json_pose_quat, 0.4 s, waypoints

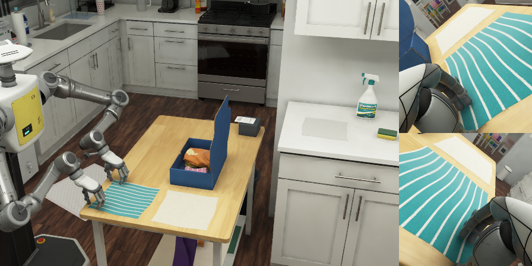R 447 -105 16, 0 0 -100, 99 -12 0, 40, tips 14 23 134, 25 79 135, 7 79 135, -11 79 131. L 474 94 16, 0 0 -100, -99 13 0, 39, tips 14 -23 134, 25 -79 135, 7 -79 135, -11 -79 131. Base. Camera 1273 -1701 1245, -18 87 -45, 98 21 0
{"right": {"position": [0.447, -0.105, 0.016], "rotation": [0.001, 0.748, 0.663, -0.001], "gripper": 0.040, "thumb": [0.014, 0.023, 0.134], "index": [0.025, 0.079, 0.135], "middle": [0.007, 0.079, 0.135], "ring": [-0.011, 0.079, 0.131]}, "left": {"position": [0.474, 0.094, 0.016], "rotation": [0.003, -0.660, 0.751, 0.000], "gripper": 0.039, "thumb": [0.014, -0.023, 0.134], "index": [0.025, -0.079, 0.135], "middle": [0.007, -0.079, 0.135], "ring": [-0.011, -0.079, 0.131]}, "base": [0.000, 0.000, 0.000]}

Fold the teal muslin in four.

{"right": {"position": [0.448, -0.105, 0.016], "rotation": [-0.001, 0.748, 0.663, 0.000], "gripper": 0.035, "thumb": [0.014, 0.026, 0.134], "index": [0.025, 0.075, 0.135], "middle": [0.007, 0.076, 0.135], "ring": [-0.011, 0.076, 0.131]}, "left": {"position": [0.474, 0.095, 0.016], "rotation": [-0.001, -0.664, 0.748, 0.000], "gripper": 0.035, "thumb": [0.015, -0.026, 0.134], "index": [0.025, -0.076, 0.135], "middle": [0.007, -0.075, 0.135], "ring": [-0.011, -0.076, 0.131]}, "base": [0.000, -0.001, 0.000]}
